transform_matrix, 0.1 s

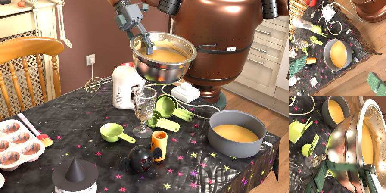R 573 -351 296, 52 47 -71, 53 48 70, 53. L 657 237 329, -11 -63 -77, 15 75 -64, 138. Camera 1807 -399 857, -86 4 -51, 1 100 6
right matrix: -0.668 0.530 0.523 0.573 0.744 0.476 0.468 -0.351 -0.001 0.702 -0.712 0.296; gripper: 0.053
left matrix: -0.982 0.152 -0.113 0.657 0.189 0.751 -0.633 0.237 -0.012 -0.643 -0.766 0.329; gripper: 0.138

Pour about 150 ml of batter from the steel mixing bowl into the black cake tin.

right matrix: -0.572 0.545 0.613 0.564 0.820 0.375 0.432 -0.420 0.006 0.750 -0.662 0.298; gripper: 0.042
left matrix: -0.982 0.153 -0.112 0.656 0.189 0.751 -0.633 0.238 -0.013 -0.642 -0.766 0.329
